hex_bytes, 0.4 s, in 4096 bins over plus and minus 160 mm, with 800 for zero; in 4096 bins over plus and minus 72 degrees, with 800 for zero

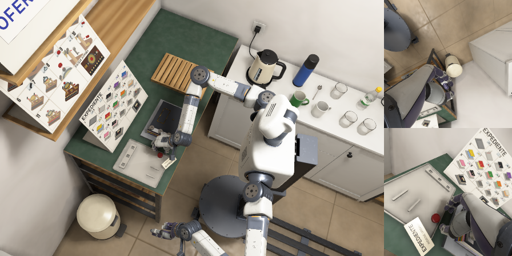R -9 1638 696, 0 100 1, -95 0 31, 38, tips 15 20 124, 24 73 125, 6 74 125, -10 40 66, -21 39 59. L -22 1543 250, -93 31 19, -31 -95 4, 10, tips 15 -34 124, 24 -59 125, 7 -60 125, -10 -40 66, -21 -39 59. Camera 1703, 9 89 45, 100 -10 0

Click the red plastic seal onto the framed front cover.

87080F8BD8008017719A6800800800800800800800800800800800800800800800800800800800800800E5E800800800800800800800800800800800800800800800
